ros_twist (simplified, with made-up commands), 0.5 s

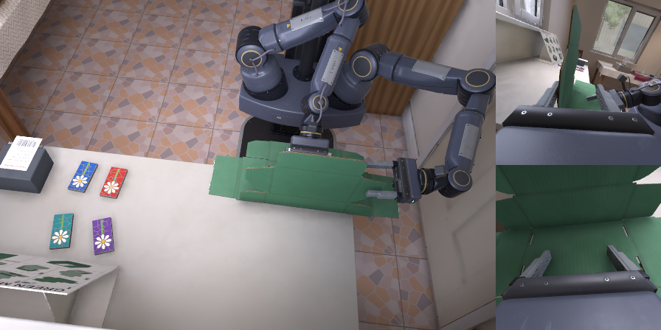R 486 14 778, 82 0 -57, 0 -100 0, 110. L 560 162 921, 10 -100 0, -98 -10 18, 70. Base. Camera 1166 -135 1790, -57 -2 -82, -12 99 5

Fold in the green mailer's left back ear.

right_twist: {linear: {x: 0.001, y: 0.000, z: 0.000}, angular: {x: 0.00, y: 0.00, z: 0.00}}
right_gripper: {position: 0.110}
left_twist: {linear: {x: 0.114, y: -0.004, z: -0.002}, angular: {x: -0.25, y: 0.50, z: 0.22}}
left_gripper: {position: 0.070}
cmd_vel: {linear: {x: 0.000, y: 0.000}, angular: {z: 0.000}}
